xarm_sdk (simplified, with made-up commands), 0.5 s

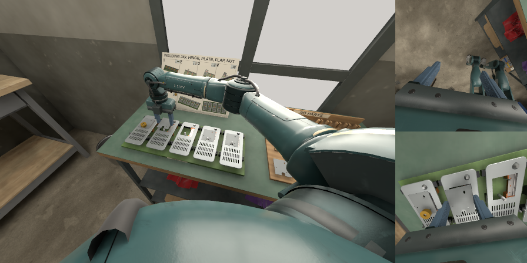R 589 -94 69, 1 0 -100, -64 -77 -1, 55. L 309 331 209, 0 0 -100, -5 -100 0, 94. Base. Head -25 46. Camera 102 -34 482, 63 -30 -72, -43 -91 0
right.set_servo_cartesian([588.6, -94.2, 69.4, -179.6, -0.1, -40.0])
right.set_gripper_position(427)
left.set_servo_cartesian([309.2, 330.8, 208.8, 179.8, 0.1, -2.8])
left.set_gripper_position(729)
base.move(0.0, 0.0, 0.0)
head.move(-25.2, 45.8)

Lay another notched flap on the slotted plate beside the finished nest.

right.set_servo_cartesian([588.9, -94.1, 47.9, -180.0, -0.2, -40.5])
right.set_gripper_position(382)
left.set_servo_cartesian([309.4, 330.8, 208.7, 179.8, 0.1, -2.8])
